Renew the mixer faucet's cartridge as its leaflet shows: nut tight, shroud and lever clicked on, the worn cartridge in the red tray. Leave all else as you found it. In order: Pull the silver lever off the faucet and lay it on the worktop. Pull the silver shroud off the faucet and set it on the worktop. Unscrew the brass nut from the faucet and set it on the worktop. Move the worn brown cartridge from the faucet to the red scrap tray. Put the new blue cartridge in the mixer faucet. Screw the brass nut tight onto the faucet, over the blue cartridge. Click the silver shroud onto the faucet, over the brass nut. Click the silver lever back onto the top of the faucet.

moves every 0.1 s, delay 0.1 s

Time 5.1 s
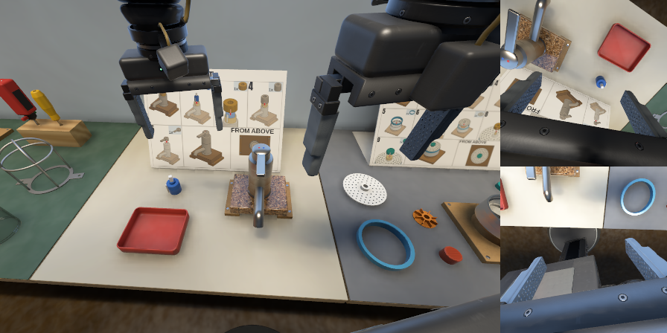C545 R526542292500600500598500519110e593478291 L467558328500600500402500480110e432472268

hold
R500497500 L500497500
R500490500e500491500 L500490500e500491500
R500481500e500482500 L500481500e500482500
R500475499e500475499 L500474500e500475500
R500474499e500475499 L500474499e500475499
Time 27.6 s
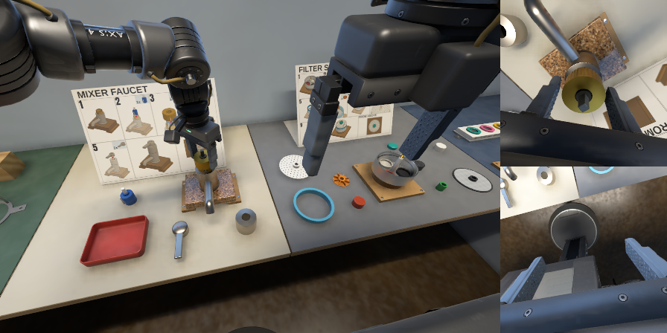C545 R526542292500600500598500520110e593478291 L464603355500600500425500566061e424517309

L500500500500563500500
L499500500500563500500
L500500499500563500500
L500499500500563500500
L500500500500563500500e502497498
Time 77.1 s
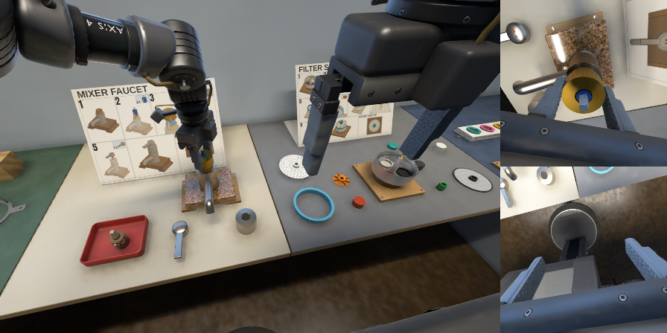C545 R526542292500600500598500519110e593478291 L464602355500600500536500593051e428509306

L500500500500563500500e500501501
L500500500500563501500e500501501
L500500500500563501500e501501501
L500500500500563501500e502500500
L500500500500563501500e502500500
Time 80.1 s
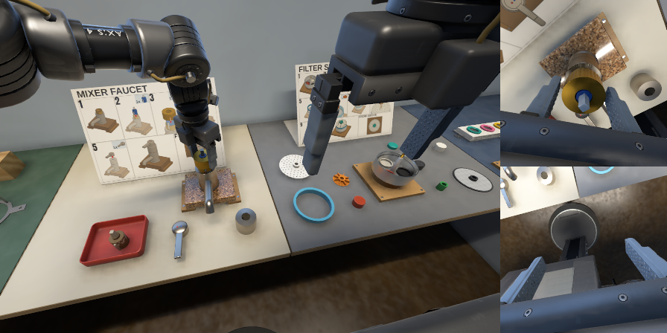C545 R526542292500600500598500519110e593478291 L464603355500600500586500448061e424517309

L500500500500437500500e500501500
L500500500500438500500e500500500
L500500499500438500500e501498499
L500500500500437500500e500499500
L500500500500437500500e500500500
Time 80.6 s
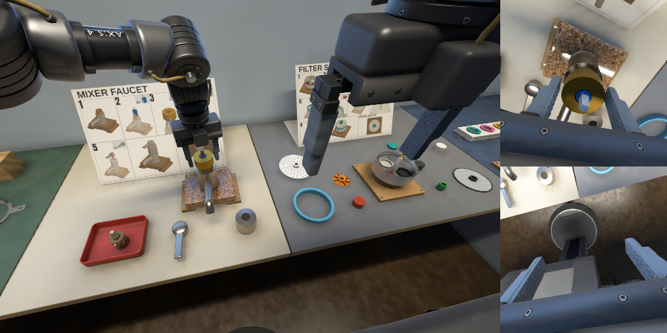C545 R526542292500600500598500519110e593478291 L464603355500600500582500557061e424518309

L500500500500437500500e500501500
L500500500500437500500e500502500
L500500499500438500500e500500500
L500499500500437500500e500498499
L500500500500437500500e500500500
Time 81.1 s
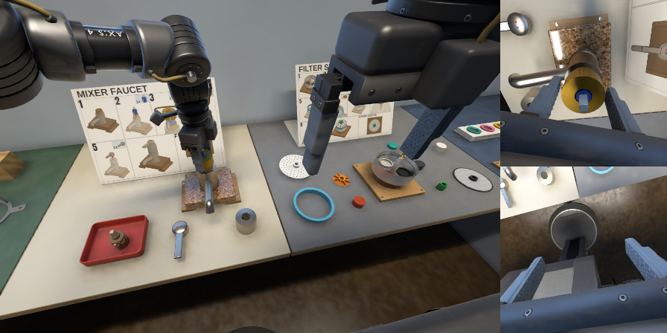C545 R526542292500600500598500519110e593478291 L464603355500600500504500600061e424518310

L500500500500437500500e500500500
L500500500500438500500e499501500
L500500500500441500500e501500500
L500500499500460500500
L500500499500482500500
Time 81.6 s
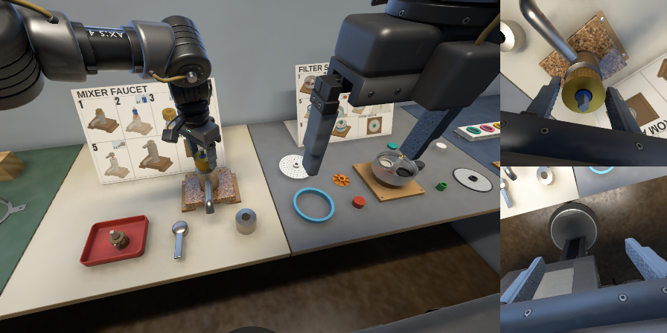C545 R526542292500600500598500519110e593478291 L464603355500600500415500553061e424518310

hold
L500500500
hold
L500499500500500500480
hold
hold
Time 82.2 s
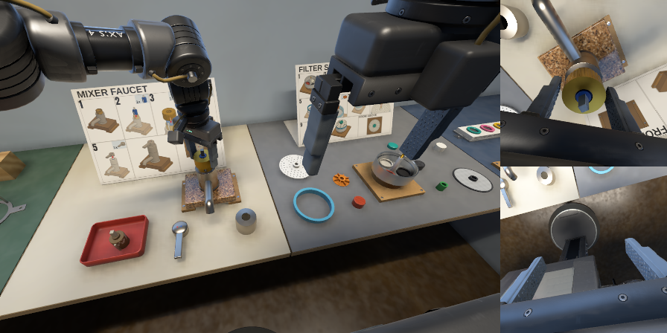C545 R526542292500600500598500519110e593478291 L464603355500600500413500550052e424518310

L500500500
L500500500500513500500
L500500500500535500500e503491496
L500500500500553500500
L500500500500561500500
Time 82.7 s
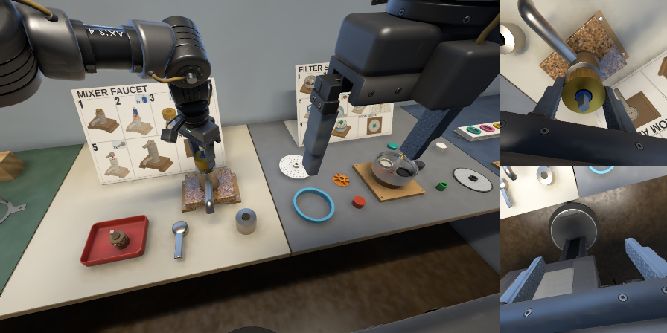C545 R526542292500600500598500519110e593478291 L464603355500600500438500579052e425516309

L500500500500562500500e507486494
L500500500500563500500
L500500500500562500500
L500500500500562500500
L500500500500563500500e505494497
